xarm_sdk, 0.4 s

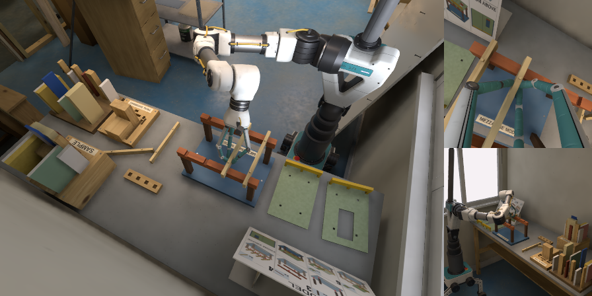R 583 -254 201, 43 6 -90, 4 -100 -4, 5, tips 0 -15 199, 6 4 197, -3 4 199. Base. Camera 918 -46 927, -43 -30 -85, -51 86 -5
arm.set_servo_cartesian([582.6, -254.3, 200.8, -177.4, -25.3, 1.3])
arm.set_gripper_position(26)
arm.move_thumb(0.0, -15.1, 198.6)
arm.move_index(5.7, 4.2, 197.3)
arm.move_middle(-2.6, 4.2, 198.6)
base.move(0.0, 0.0, 0.0)

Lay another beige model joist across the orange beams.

arm.set_servo_cartesian([582.2, -254.3, 193.0, -177.4, -25.2, 1.3])
arm.set_gripper_position(44)
arm.move_thumb(0.0, 2.1, 192.5)
arm.move_index(-9.7, -6.0, 190.1)
arm.move_middle(12.6, -12.7, 189.5)
base.move(0.0, -0.1, 0.0)
